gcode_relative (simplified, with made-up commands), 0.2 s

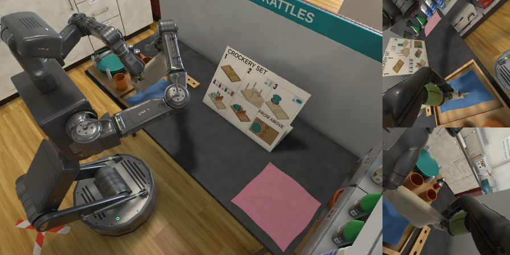R 538 62 1009, 31 2 -95, -6 100 0, 0, tips 15 35 125, 25 50 126, 6 49 126, -10 43 56, -22 41 51. L 364 47 946, 15 17 -97, -20 97 13, 0, tips 14 -38 126, 25 -49 125, 7 -51 126, -10 -43 56, -22 -42 51. Base. Camera 18 -760 1753, 37 44 -82, 76 -65 0

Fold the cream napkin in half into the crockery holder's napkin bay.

T1 G91 G1 X-4.7 Y3.2 Z-9.8 A-0.2 B1.8 C0.0 S0.0
T2 G91 G1 X-9.3 Y3.3 Z1.9 A-2.7 B3.3 C-1.9 S0.1
